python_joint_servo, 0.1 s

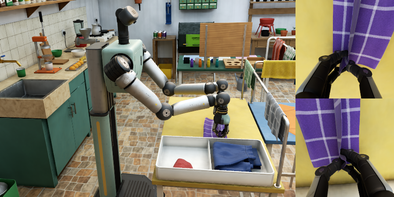R joints 39 -5 -28 65 49 -108 -23, 633 -98 25, 0 0 -100, 100 -1 0, 0, tips 0 -8 146, 23 -4 145, 0 9 149, -23 -4 144. L joints 35 -3 -16 70 24 -106 -8, 641 139 25, 0 0 -100, -100 0 0, 0, tips 0 2 144, 23 1 145, 0 -13 150, -23 1 145. Torso joints 745. Base. Camera 504 -1614 869, -18 91 -37, 98 18 -4
right.servo_j([0.680, -0.084, -0.481, 1.131, 0.857, -1.885, -0.394])
right.gripper.move(0.000)
right.move_thumb(0.000, -0.008, 0.146)
right.move_index(0.023, -0.004, 0.145)
right.move_middle(0.000, 0.009, 0.149)
right.move_ring(-0.023, -0.004, 0.144)
left.servo_j([0.616, -0.059, -0.279, 1.227, 0.413, -1.854, -0.132])
left.gripper.move(0.000)
left.move_thumb(0.000, 0.002, 0.144)
left.move_index(0.023, 0.001, 0.145)
left.move_middle(0.000, -0.013, 0.150)
left.move_ring(-0.023, 0.001, 0.145)
torso.move(0.745)
base.move(0.000, 0.000, 0.000)

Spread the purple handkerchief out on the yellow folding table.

right.servo_j([0.675, -0.080, -0.487, 1.145, 0.861, -1.878, -0.392])
right.move_thumb(0.000, 0.001, 0.141)
right.move_middle(0.000, -0.002, 0.145)
right.move_ring(-0.023, -0.004, 0.145)
left.servo_j([0.610, -0.056, -0.285, 1.237, 0.414, -1.847, -0.129])
left.move_thumb(0.000, -0.007, 0.140)
left.move_middle(0.000, 0.001, 0.145)
